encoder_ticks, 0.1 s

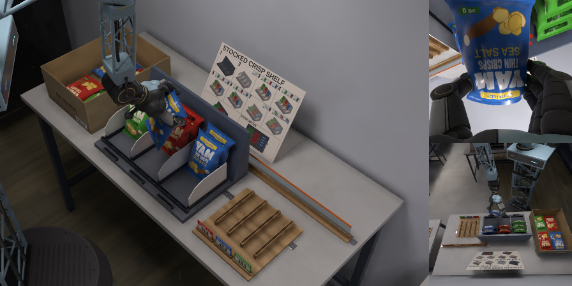R joints 13 53 7 133 -34 -45 -78, 631 62 277, 56 38 -73, -26 92 28, 79, tips 0 -53 176, 30 48 178, 0 49 178, -30 48 178. Torso joints 872. Base. Camera 553 -1256 1472, 11 69 -72, 99 -16 0
2195,2657,2128,3563,1664,1542,1165,79,0,-53,176,30,48,178,0,49,178,-30,48,178,872,0,0,2048

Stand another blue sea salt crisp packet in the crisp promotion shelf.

2277,2741,2091,3487,1468,1424,1090,77,0,-52,175,30,47,178,0,49,178,-30,47,178,871,0,0,2048
